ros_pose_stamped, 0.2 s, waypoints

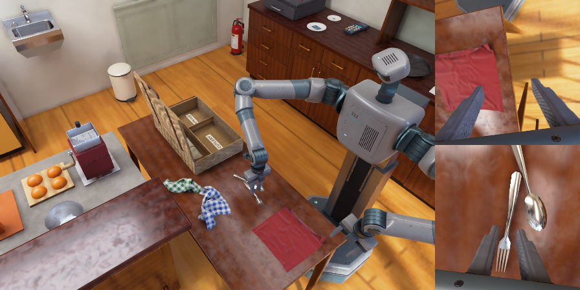R 544 -212 54, -1 -1 -100, -100 9 1, 30. L 520 275 213, 0 -22 -97, 0 97 -22, 80. Base. Camera 1258 500 1403, -39 -58 -71, -82 57 -1
right_pose: {position: {x: 0.5439, y: -0.2124, z: 0.0539}, orientation: {x: 0.675, y: -0.738, z: -0.001, w: 0.005}}
right_gripper: {position: 0.0299}
left_pose: {position: {x: 0.5203, y: 0.2752, z: 0.2131}, orientation: {x: -0.001, y: -0.994, z: 0.112, w: 0.002}}
left_gripper: {position: 0.0801}
base: {forward: 0.0000, left: 0.0000, turn_left: 0.000}

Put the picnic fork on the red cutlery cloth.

right_pose: {position: {x: 0.5450, y: -0.2106, z: 0.0212}, orientation: {x: 0.672, y: -0.741, z: 0.000, w: 0.004}}
left_pose: {position: {x: 0.5216, y: 0.2814, z: 0.2119}, orientation: {x: -0.001, y: -0.993, z: 0.119, w: 0.001}}
base: {forward: 0.0000, left: 0.0001, turn_left: 0.000}
